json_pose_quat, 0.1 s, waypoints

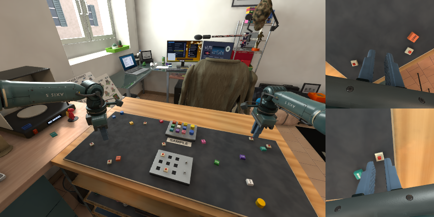R 608 -422 55, -1 0 -100, 98 -17 -1, 18. L 530 263 95, -1 0 -100, -91 -43 0, 18. Base. Camera 119 3 495, 84 3 -53, 3 -100 0
{"right": {"position": [0.608, -0.422, 0.055], "rotation": [0.002, -0.766, -0.642, 0.003], "gripper": 0.018}, "left": {"position": [0.530, 0.263, 0.095], "rotation": [0.000, -0.844, 0.536, 0.004], "gripper": 0.018}, "base": [0.000, 0.000, 0.000]}

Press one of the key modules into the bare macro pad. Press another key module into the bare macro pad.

{"right": {"rotation": [0.002, -0.765, -0.644, 0.003]}, "left": {"position": [0.543, 0.330, 0.078], "rotation": [0.001, -0.900, 0.436, 0.005]}}
